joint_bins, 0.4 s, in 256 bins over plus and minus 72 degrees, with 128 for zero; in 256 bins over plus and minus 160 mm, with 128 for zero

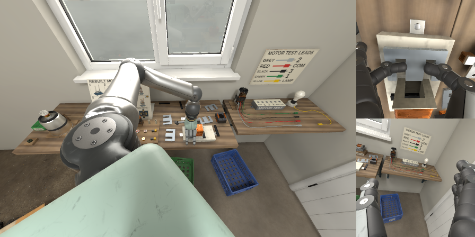R joints -25 59 66 120 -59 30 144, 473 -405 466, 75 65 -13, 65 -66 38, 126, tips 0 -75 145, 23 74 147, 0 74 147, -23 74 147. L joints 90 63 -114 107 -68 -10 5, 460 376 32, 3 5 -100, 61 79 6, 25, tips 0 22 130, 23 -84 143, 0 -21 130, -23 -87 141. Torso joints 734. Base. Head 50 47. Camera 104 60 680, 43 52 -74, 77 -64 0

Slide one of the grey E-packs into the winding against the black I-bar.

128 128 128 128 128 128 128 255 128 128 128 128 128 128 128 128 128 128 128 128 127 121 130 123 128 130 130 20 128 128 128 128 128 128 128 128 128 128 128 128 128 128 128 128 128 128
